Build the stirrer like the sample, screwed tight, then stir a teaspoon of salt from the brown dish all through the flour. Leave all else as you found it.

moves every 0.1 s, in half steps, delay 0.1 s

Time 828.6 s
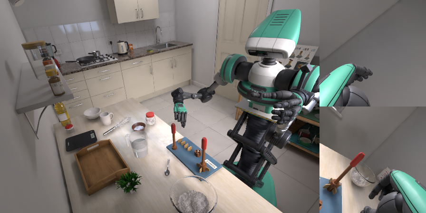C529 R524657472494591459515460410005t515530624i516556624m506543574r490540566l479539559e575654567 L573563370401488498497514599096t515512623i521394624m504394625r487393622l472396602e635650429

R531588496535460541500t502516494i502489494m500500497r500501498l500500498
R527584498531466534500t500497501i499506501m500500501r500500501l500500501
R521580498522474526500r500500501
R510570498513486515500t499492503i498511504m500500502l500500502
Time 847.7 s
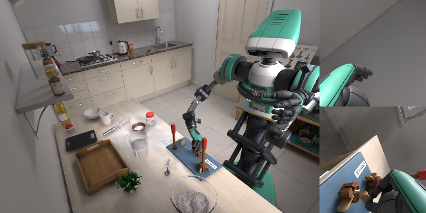C529 R540693455470588462565490424000t516539624i516555626m507543568r490541560l478541555e570651566 L573563371401488498497514599096t515512623i521394624m504394625r487393622l472396602e636650429

hold
hold
R499500501
R497500503
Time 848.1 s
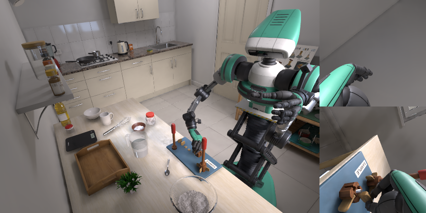C529 R540693455470588462565490424000t516539624i516555626m507543568r490541560l478541555e570651566 L573563370401488498497514599096t515512623i521394624m504394625r487393622l472396602e636650429

R497500503
Rt500505499
R500502500
R501502499
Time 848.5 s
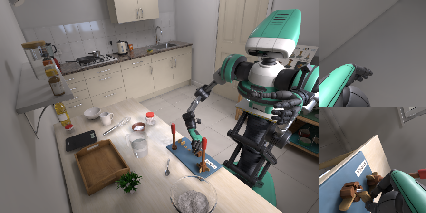C529 R539693455470588462565490424000t516540625i516555626m507543568r490541560l478541555e570651566 L573563370401488498497514599096t515512623i521394624m504394625r487393622l472396602e636650429

hold
R501502499
hold
hold
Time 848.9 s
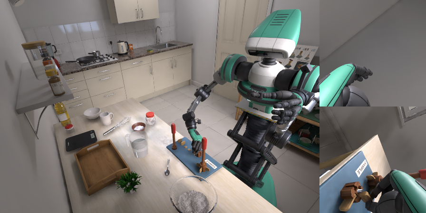C529 R539694455470588462565490424000t515540625i516555626m507543568r490541560l478541555e570651566 L573563370401488498497514599096t515512623i521394624m504394625r487393622l472396602e636650429

hold
R501500499500504500500
R500504500501508499500
R500508500500508497500
R500510500500504497500
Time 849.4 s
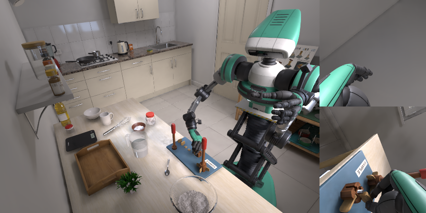C529 R539694455469588464563490423000t515540625i516555626m507543568r490541560l478541555e570651566 L573563370401488498497514599096t515512623i521394624m504394625r487393622l472396602e636650429

R500510500
R500510500501500499500
R500512500
R500512500
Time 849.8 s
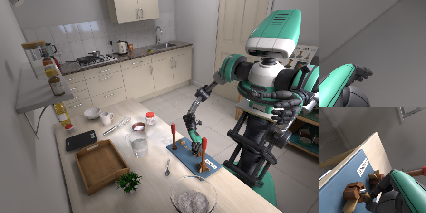C529 R539696455470588464561489422000t515540625i516555626m507543568r490541560l478541555e571652566 L573563370401488498497514599096t515512623i521394624m504394625r487393622l472396602e636650429

R501506501500506500500
R500502503500514500500
R497500506501532501500
R497500509501550501500
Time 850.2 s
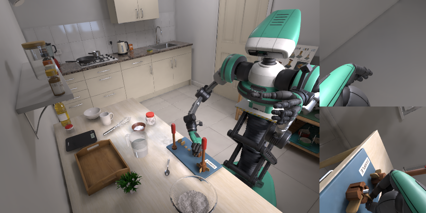C529 R539698455469589466558489419000t515540625i516555626m507543568r490541560l478541555e572652566 L573563370401488498497514599096t515512623i521394624m504394625r487393622l472396602e636650429

R500498511499566501500e568536509
R502498513499576501500e600554490
R503498514499584501500e629564465
R502498516497590503500
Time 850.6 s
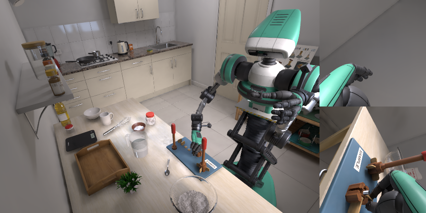C529 R538698458458589482520490403000t515540625i516555626m507543568r490541560l478541555e584658567 L573563370401488498497514599096t515512623i521394624m504394625r487393622l472396602e636650429

R505500518500592503500e638548424
R508500518501592501500e594528429
R510498515501590501500e541514439
R510498512500586503500e500506448
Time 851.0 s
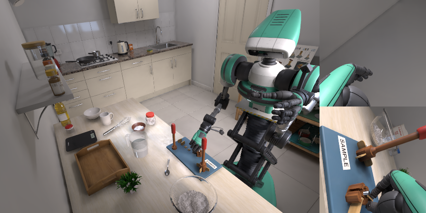C529 R539698463456589510460490409000t515540625i516555626m507543568r490541560l478541555e608668554 L573563370401488498497514599096t515512623i521394624m504394625r487393622l472396602e636650429

R510500510500578503500e482504450
R509500508500566503500e474502451
R507502504501546501500e478500462
R506504503501526501500e484500476
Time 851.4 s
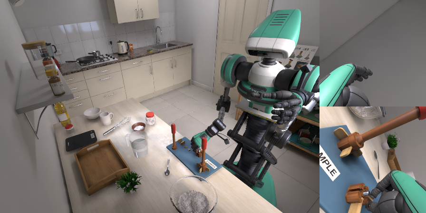C529 R541698466466589531419489442000t515540625i516555626m507543568r490541560l478541555e606669545 L573563370401488498497514599096t515512623i521394624m504394625r487393622l472396602e635650429

R501504501501510499500
hold
R500500500
hold
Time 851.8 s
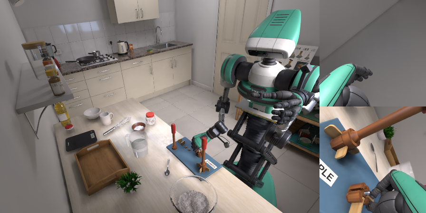C529 R542699466470589535413490452000t515540625i516555626m507543568r490541560l478541555e604669542 L573563370401488498497514599096t515512623i521394624m504394625r487393622l472396602e635650429

hold
Rt500502499i500497499
Rt500501500i500499500
Rt500499500i500501500
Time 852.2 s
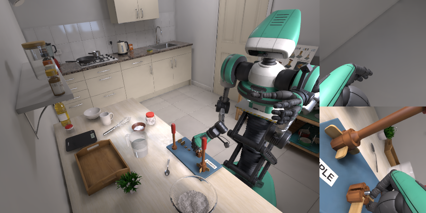C529 R542699466470589535413490452000t515539625i516555626m507543568r490541560l478541555e604669542 L573563370401488498497514599096t515512623i521394624m504394625r487393622l472396602e635650428

Rt500498500i500502500
Rt500498500i500502500
Rt501497500i500503500
Rt500493500i499506500m500500502r500500502l500500502
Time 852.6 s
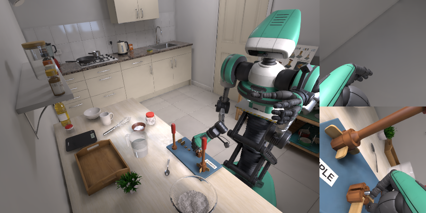C529 R542699466470589535413490452000t515537625i516557626m507543568r490541560l478541555e604669542 L573563370401488498497514599096t515512623i521394624m504394625r487393622l472396602e635650428

Rt500495499i499505499m500499503r500499503l500499503
Rm500500505l501498503
Rt500499500m500500502r500499503l501499503
Rm500500502r500500502
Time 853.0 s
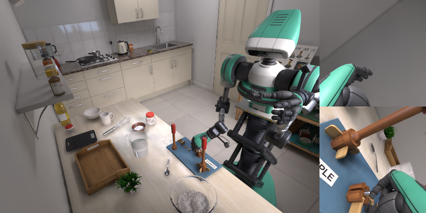C529 R542699466470589535413490452005t515532624i515561625m507543571r490540563l478539557e604669542 L573563370401488498497514599096t515512623i521394624m504394625r487393622l472396602e635650428

Rm500500502r500500502
R500494500
R500486500e486498503
R496476504499494499500e478496515
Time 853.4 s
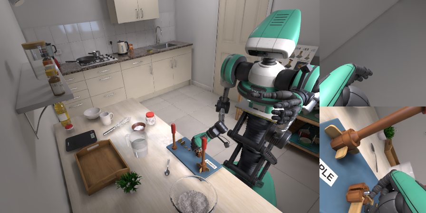C529 R542698466470589535413490452006t515532625i515562625m507543574r490540566l479539559e604669542 L573563370401488498497514599096t515512623i521394624m504394625r487393622l472396602e635650428

R490470510500480494500
R482472522500458489500
R474480530501434484500
R464488538502418480500
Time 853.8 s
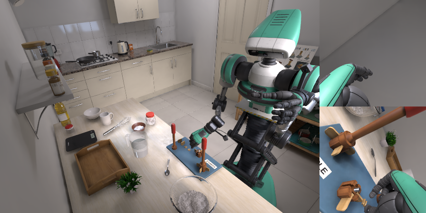C529 R540693468468590529423494436006t515532625i515562625m507543574r490540566l479539559e599668548 L573563370401488498497514599096t515512623i521394624m504394625r487393622l472396602e636650429

R462492541501410479500
R462494541501408482500
R462494541500406486500
R459492541498408493500
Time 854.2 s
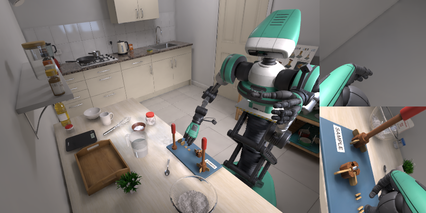C529 R533693476467594510475501403006t515532625i515562625m507543574r490540566l479539559e585658570 L573563370401488498497514599096t515512623i521394624m504394625r487393622l472396602e636650429

R456492544499408499500
R457496542499414501500e441428530
R460502537499424501500
R472508523497444500500
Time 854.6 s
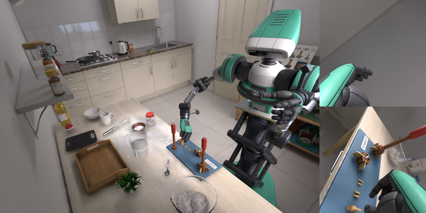C529 R525692483468594489535501406006t515532625i515562625m507543574r490540566l479539559e570639583 L573563370401488498497514599096t515512623i521394624m504394625r487393622l472396602e636650429

R485514513499468499500
R496514507500486500500
hold
hold
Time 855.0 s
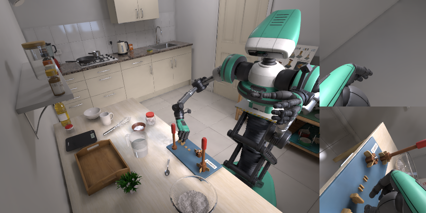C529 R522694485471594481554500416006t515532625i515562625m507543574r490540566l479539559e567638581 L573563370401488498497514599096t515512623i521394624m504394625r487393622l472396602e635650428

hold
hold
R500506500
R500514500501498499500
R500524500
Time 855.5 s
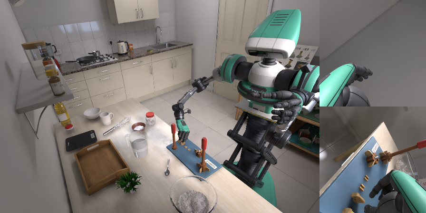C529 R522695485471594481554500416006t515532625i515562625m507543574r490540566l479539559e567638581 L573563370401488498497514599096t515512623i521394624m504394625r487393622l472396602e635650429

R499526499500498500500
R499524499
R500514500
R500506500
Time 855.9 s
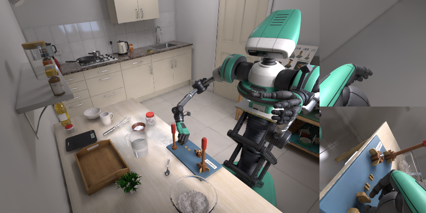C529 R522700485471594481555500417006t515532625i515562625m507543574r490540566l479539559e567641579 L573563370401488498497514599096t515512623i521394624m504394625r487393622l472396602e635650429

hold
R500500500
Rt500504500i500497500
Rt500506500i500495500
Rt500506500
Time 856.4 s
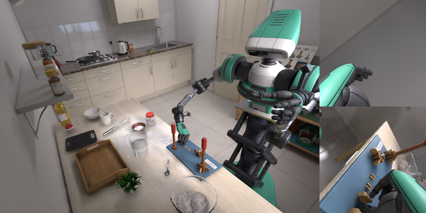C529 R522701485471594481555500417005t515532625i515562625m507543574r490540566l479539559e568641579 L573563370401488498497514599096t515512623i521394624m504394625r487393622l472396602e635650429

Rt500506500i501495500
Rt500505500i501495500
Rt500505500i501495500
Rt500503499i500498499
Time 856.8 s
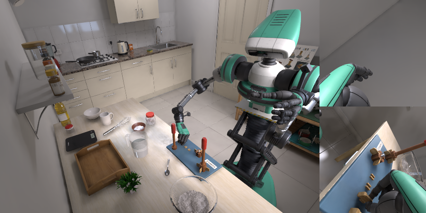C529 R522700485471594481555500417000t515539625i516556626m507543575r490540566l479539559e568641579 L573563370401488498497514599096t515512623i521394624m504394625r487393622l472396602e635650429

Rt501506498i501495498m500500498r500501499l500500499
Rm500500497r500501498l500500498
Rt501506498i501494498r500500497l500500497
Rm500500497r500500497
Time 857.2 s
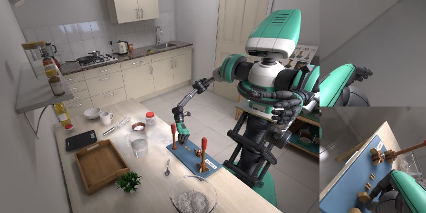C529 R522700485471594481555500417000t515541625i516556626m507543573r490540565l479539559e568641579 L573563370401488498497514599096t515512623i521394624m504394625r487393622l472396602e635650429

hold
R500496500m500500497r500501498l500501498
R500490500
R503476497
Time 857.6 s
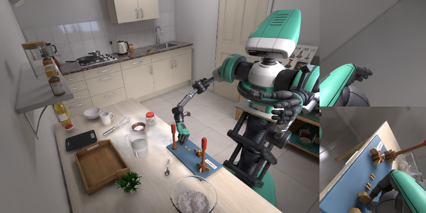C529 R522700485471594481555500417000t515541625i516556626m507543570r490540562l478539556e568641579 L573563370401488498497514599096t515512623i521394624m504394625r487393622l472396602e635650429

R507460493
R515454478499498499500
R524460460497498497500
R535474442494498497500
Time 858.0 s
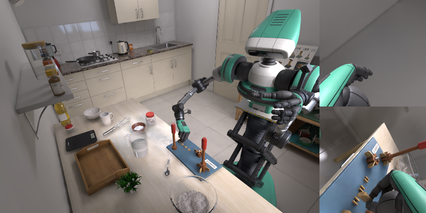C529 R523694483471594481555500417000t515541625i516556626m507543569r490541561l478540555e567639580 L573563370401488498497514599096t515512623i521394624m504394625r487393622l472396602e635650429

R543486431494496497500
R546496425493496496500
R546498422493496496500
R543500428493496496500
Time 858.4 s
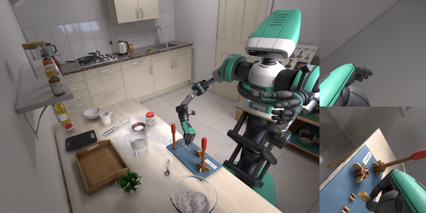C529 R531690470474594477557496418000t515541625i516556626m507543569r490541561l478540555e566643573 L573563370401488498497514599096t515512623i521394624m504394625r487393622l472396602e635650429

R541502437
R531506450496498499500
R520508467
R509506484
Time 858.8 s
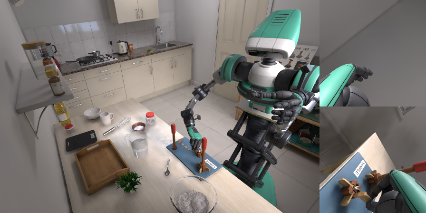C529 R539690457476593473559492420000t515541625i516556626m507543569r490541561l478540555e566648564 L573563370401488498497514599096t515512623i521394624m504394625r487393622l472396602e635650429

hold
hold
R501500501
hold
hold
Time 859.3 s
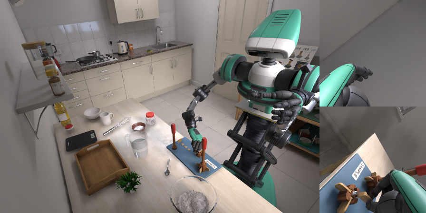C529 R540691454476593472559491420000t515541625i516556626m507543569r490541561l478540555e566649563 L573563370401488498497514599096t515512623i521394624m504394625r487393622l472396602e635650429

R501502499500502506500
R500502497499502510500
R501504499
R500504500
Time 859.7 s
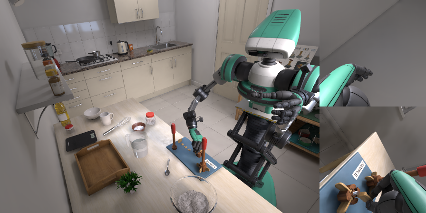C529 R540692454472592472559493419000t515541625i516556626m507543569r490541561l478540555e567649563 L573563370401488498497514599096t515512623i521394624m504394625r487393622l472396602e635650429

hold
hold
R499500501
hold
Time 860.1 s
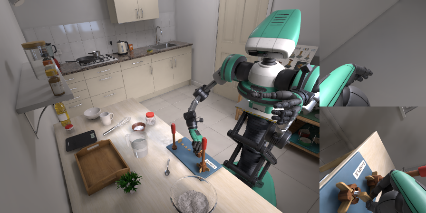C529 R540692454472592472559493419000t515541625i516556626m507543569r490541561l478540555e567650564 L573563370401488498497514599096t515512623i521394624m504394625r487393622l472396602e635650429

R497502503
hold
hold
R500502500
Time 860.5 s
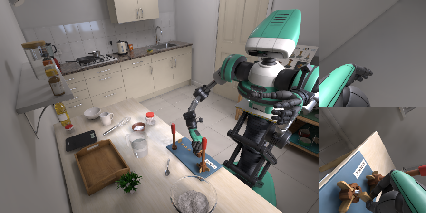C529 R540693454472592472559493419000t515541625i516556626m507543569r490541561l478540555e567650564 L573563370401488498497514599096t515512623i521394624m504394625r487393622l472396602e635650429

R501502499
hold
R501500499
hold
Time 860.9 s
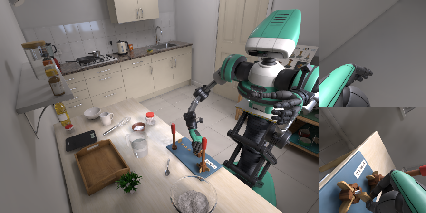C529 R540693454472592472559493419000t515541625i516556626m507543569r490541561l478540555e567650564 L573563370401488498497514599096t515512623i521394624m504394625r487393622l472396602e635650429

hold
hold
R500502500500504500500
R499506501500506497500
R499510501
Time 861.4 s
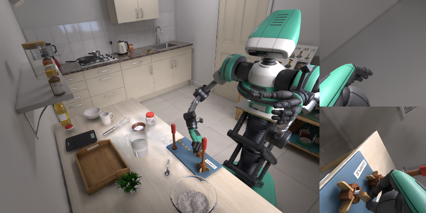C529 R540693454472592472558493419000t515541625i516556626m507543569r490541561l478540555e567650564 L573563370401488498497514599096t515512623i521394624m504394625r487393622l472396602e635650429

R499512501503500497500
R500514500
R501512499501500499500
R501514499
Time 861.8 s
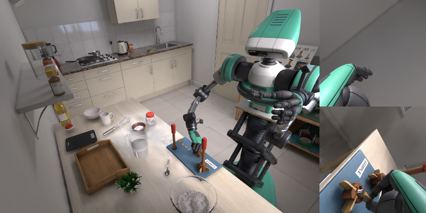C529 R540696454473593474557493418000t515541625i516556626m507543569r490541561l478540555e568650563 L573563370401488498497514599096t515512623i521394624m504394625r487393622l472396602e635650429

R500512500
R500508503500506500500
R500502503500514500500
R499500507500532500500
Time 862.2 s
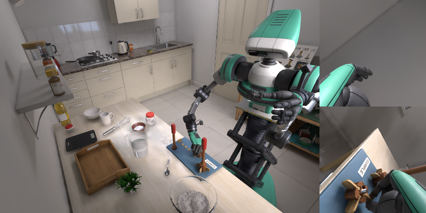C529 R540698454473593474555493417000t515541625i516556626m507543569r490541561l478540555e568651563 L573563370401488498497514599096t515512623i521394624m504394625r487393622l472396602e635650429

R496498510499550501500
R498498514499566501500
R500498514499578501500e579546500
R502498516499586501500e601558480
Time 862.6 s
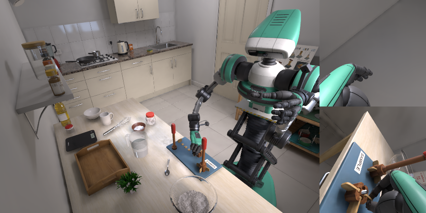C529 R539698457467593484527493404000t515541625i516556626m507543569r490541561l478540555e574654566 L573563370401488498497514599096t515512623i521394624m504394625r487393622l472396602e635650429

R503498517499590501500e615560460
R506498517500590503500
R508500518500590503500
R512500517500590503500e574528430
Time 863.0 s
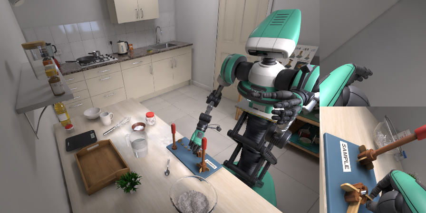C529 R539698461464593505468493405000t515541625i516556626m507543569r490541561l478540555e595664560 L573563370401488498497514599096t515512623i521394624m504394625r487393622l472396602e636650429

R513500515501588501500e522512441
R512498511501578501500e486504451
R509500508501564501500e476500455
R507504504501544501500e481500468
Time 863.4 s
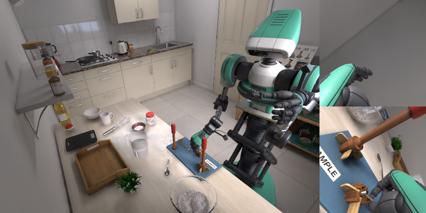C529 R542698465473593524421493439000t515541625i516556626m507543569r490541561l478540555e602668548 L573562370401488498497514599096t515512623i521394624m504394625r487393622l472396602e635650429

R504504501501526501500e484498479
R503502500500512500500
R501502501
hold
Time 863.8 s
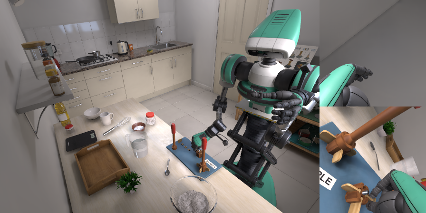C529 R543699466478593530410493458000t515541625i516556626m507543569r490541561l478540555e599668544 L573563370401488498497514599096t515512623i521394624m504394625r487393622l472396602e635650429

hold
hold
Rt501503499i500497499
Rt501500500i500499500
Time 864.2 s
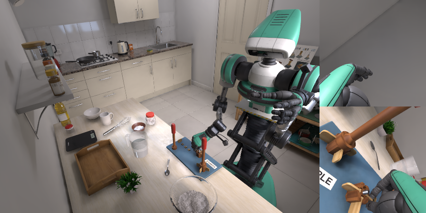C529 R543699466479593530410493458000t515541625i516556626m507543569r490541561l478540555e599668544 L573563370401488498497514599096t515512623i521394624m504394625r487393622l472396602e636650429

Rt500499500i500501500
Rt500498500i500502500
Rt500498500i500503500
Rt500497500i500503500
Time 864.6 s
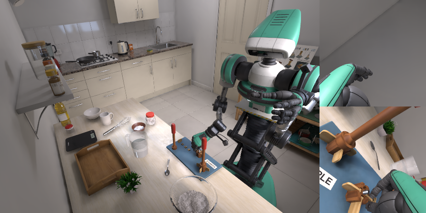C529 R543699466479593530410493458000t515539625i516557626m507543569r490541561l478540555e599668544 L573563370401488498497514599096t515512623i521394624m504394625r487393622l472396602e636650429

Rt500493500i499505500m500500502r500500502l500500502
Ri499503500r500499503
Rm500501503
Ri500501500m500500502r500500502l500500502
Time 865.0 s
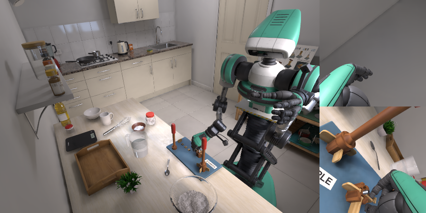C529 R543699466479593530410493458005t515532625i515561626m507543570r490540563l478540557e599668544 L573563370401488498497514599096t515512623i521394624m504394625r487393622l472396602e636650429

Rm500500502r500500502
Rm499500502r500500502
R500494500m499500502l501500501
R500484500e484498502
R496476507500492500500m500500501l501499501e477494519
